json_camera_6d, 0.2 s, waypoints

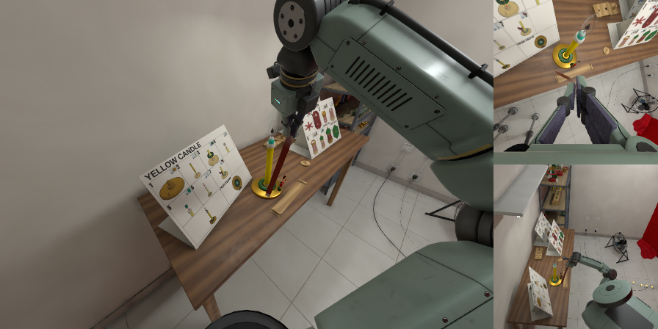R 111 -91 432, 12 44 89, 85 -51 14, 1. Base. Camera 1343, 0 -81 -59
{"arm": {"position": [0.111, -0.091, 0.432], "rotation": [-0.510, -0.739, 0.440, 0.851, -0.507, 0.135], "gripper": 0.001}, "base": [0.000, 0.000, 0.000]}

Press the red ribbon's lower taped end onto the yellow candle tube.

{"arm": {"position": [0.111, -0.091, 0.432], "rotation": [-0.510, -0.739, 0.440, 0.851, -0.507, 0.135], "gripper": 0.000}, "base": [0.000, 0.002, -0.001]}
